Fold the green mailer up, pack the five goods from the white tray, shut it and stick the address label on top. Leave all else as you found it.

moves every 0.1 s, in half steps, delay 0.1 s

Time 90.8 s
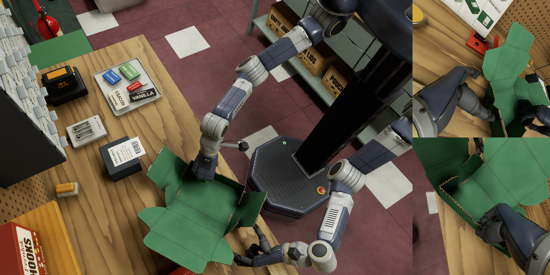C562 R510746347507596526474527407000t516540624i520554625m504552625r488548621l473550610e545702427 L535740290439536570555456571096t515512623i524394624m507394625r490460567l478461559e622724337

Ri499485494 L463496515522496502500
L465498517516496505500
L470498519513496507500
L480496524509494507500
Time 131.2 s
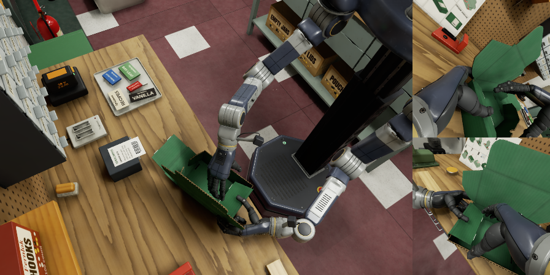C562 R526733333531593479445500417096t515488623i521606624m504607625r487607621l473602604e554715431 L526740313432510572571489569078t516499624i524407625m506406625r490460566l478461560e631732353

Lt479500497r501499500
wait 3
Lt478499497
Lr499501500
Lt477499496
hold
hold
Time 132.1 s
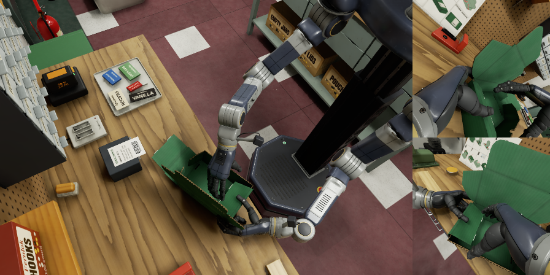C562 R526733333531593479445500417096t515488623i521606624m504607625r487607621l473602604e554715431 L526740313432510572572489569079t516500624i524407625m506406625r490460566l479461560e631732353

hold
Lt477499496
hold
Lt477498496r500500501
R504504502500504500500
R510512505500510500500 L503518506
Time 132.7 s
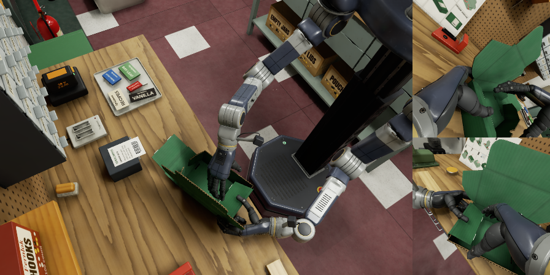C562 R526733333531593479445500417096t515488623i521606624m504607625r487607621l473602604e554715431 L526740313432510572571489569078t516500624i524407625m506406625r490460566l478461560e631732353

R512520505500510500500 L501518508
R508526501 L501516508496500504500t476498497r500499500
R502528498 L501516508i500501501
R500526496 L499516508t477497496
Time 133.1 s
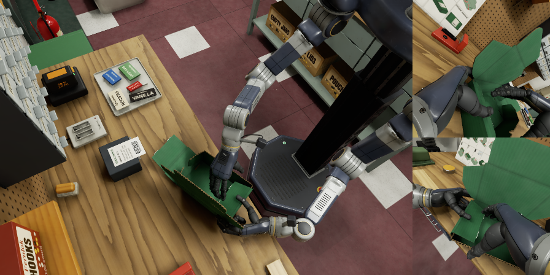C562 R528737333530593478440500420096t515488623i521606624m504607625r487607621l473602604e557718433 L526740313431510572571489570078t515499624i524407625m506406625r490460567l478461560e631732353

R499522494 L499516508496502502500
R495520492 L501516508498502500500
R493516493 L503516508500502498500i500502500
R493514493 L503514510500502498500t479497497
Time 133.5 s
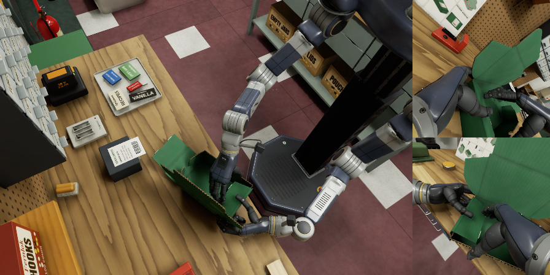C562 R528742332530593478440500420096t515487623i521606624m504607625r487607621l473602604e558718433 L525739313431510571571489570078t514500624i524407626m506406625r490460566l478461560e631732353

R495516492t499505502 L503514510500502498500t481497497i500501499
R497514492t499506502 L503514510500504498500t483498497i500501499
R499514494t498509503 L503514508500504500500t484498497r500501499
Rt497513504 L501514508t486500497m501501500
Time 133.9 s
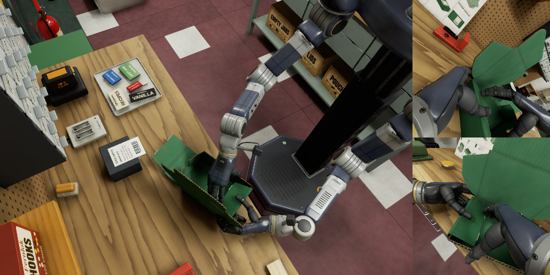C562 R527743331531593478440501420096t517479620i521606624m504607625r487607621l473602604e558718431 L525739314431511572570485570077t510498624i524407625m506406625r490459567l478461560e631732353

Rt497515505 Lt487500498
Rt496515505 Lt488501498
Rt496515505 Lt489501498
Rt496515504 Lt490501498i500501501m500502500
